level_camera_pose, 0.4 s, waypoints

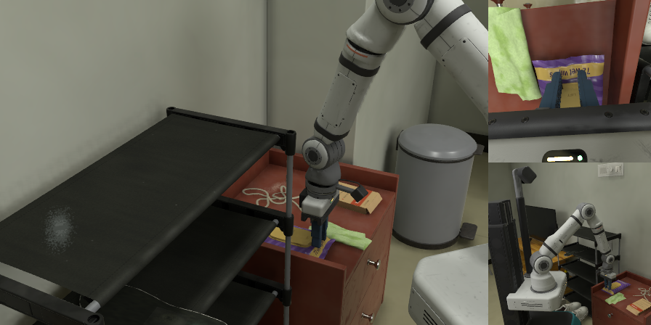R 155 753 1047, 0 100 0, -47 0 -88, 21. Camera 797, -1 47 88, 100 2 0
R539688512500600500453500412021

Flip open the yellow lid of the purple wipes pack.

R538682512500600500454500411017
